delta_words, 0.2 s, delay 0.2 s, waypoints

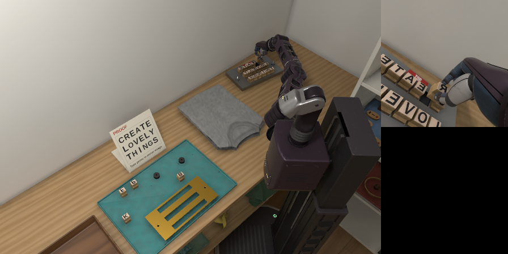R 371 1167 1493, -7 99 12, -51 -14 85, 7, tips 12 24 105, 13 51 106, 5 37 54, -9 35 48, -18 35 43. Base. Camera 1246, 0 76 65, 100 -1 0

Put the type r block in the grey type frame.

R left 1 down 22 tipaway 0 close 7t502509497i501493498m500500500r501499501l501499501 B500500500
